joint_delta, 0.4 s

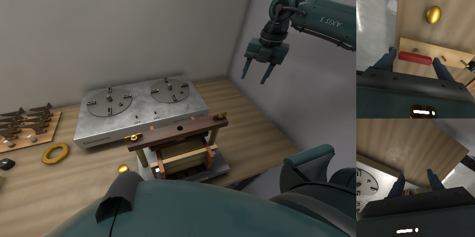R joints 115 70 -108 91 -81 96 69, 451 -430 1038, 0 0 -100, -76 -65 -1, 58. L joints 112 109 -120 108 80 -84 93, 273 541 878, 0 1 -100, 100 2 0, 95. Torso joints 390. Base. Head -18 48. Camera 105 -24 1316, 64 -21 -74, -31 -95 0

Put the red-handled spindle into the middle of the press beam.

R499500499501499498500500 L514501473496492513500500 T501
